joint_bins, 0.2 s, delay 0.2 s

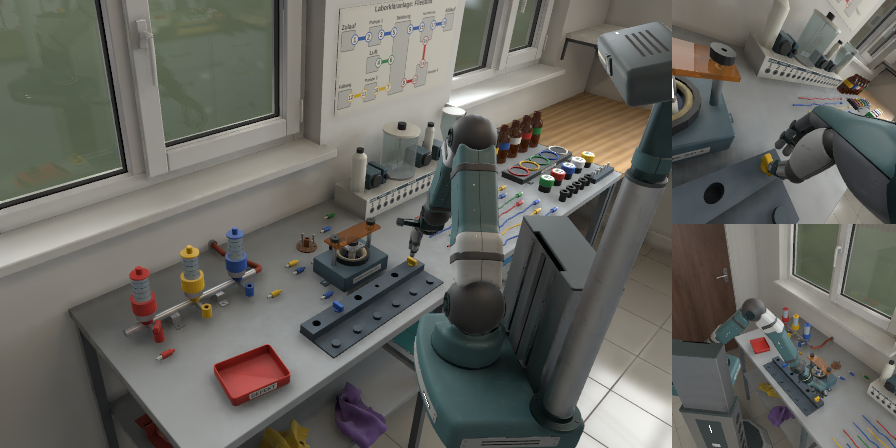R joints 94 36 116 -9 13, 48 -550 87, 13 -3 -99, -24 -97 0, 19, tips 15 30 125, 21 64 125, 4 64 125. Torso joints 653. Base. Camera 419 813 1025, -8 -85 -53, -100 6 5

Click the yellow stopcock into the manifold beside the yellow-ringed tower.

128 128 128 129 129 59 128 126 128 128 130 128 128 129 129 128 128 128 128
